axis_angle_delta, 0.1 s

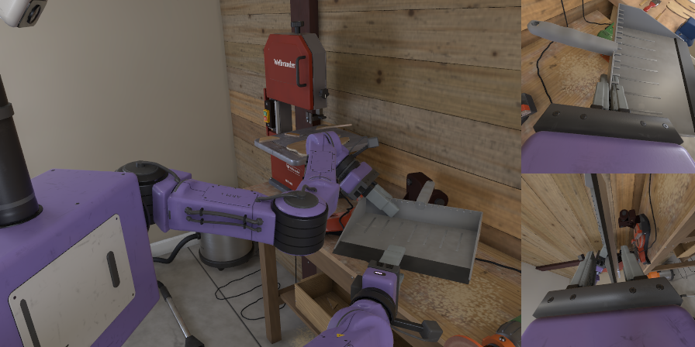R 517 337 253, 21 98 0, 0 0 -100, 46. L 505 553 259, 78 -21 -59, -21 -98 7, 7. Camera 518 -371 714, -31 88 -37, 95 30 -7

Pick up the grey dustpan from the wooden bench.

right position: -0.8 -4.0 0.2; rotation: 0.58 -0.23 0.78 0.3; gripper: 4.7
left position: -1.2 1.0 0.8; rotation: 0.00 -0.01 1.00 3.6; gripper: 0.0
